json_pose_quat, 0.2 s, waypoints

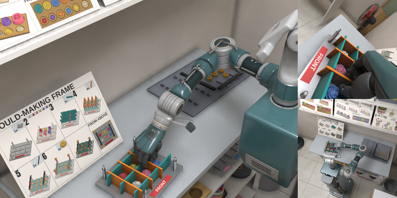R 385 198 59, 7 8 -99, -3 100 8, 5, tips 15 32 125, 16 61 125, 6 44 74, -10 40 66, -21 39 60. Base. Camera -220 868 1034, 53 -59 -61, -75 -66 -1
{"arm": {"position": [0.385, 0.198, 0.059], "rotation": [0.036, -0.014, 0.998, 0.039], "gripper": 0.005, "thumb": [0.015, 0.032, 0.125], "index": [0.016, 0.061, 0.125], "middle": [0.006, 0.044, 0.074], "ring": [-0.010, 0.040, 0.066], "little": [-0.021, 0.039, 0.060]}, "base": [0.000, 0.000, 0.000]}

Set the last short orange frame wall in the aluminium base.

{"arm": {"position": [0.385, 0.198, 0.081], "gripper": 0.007, "thumb": [0.015, 0.031, 0.125], "index": [0.016, 0.063, 0.125], "ring": [-0.010, 0.041, 0.066], "little": [-0.022, 0.039, 0.060]}}
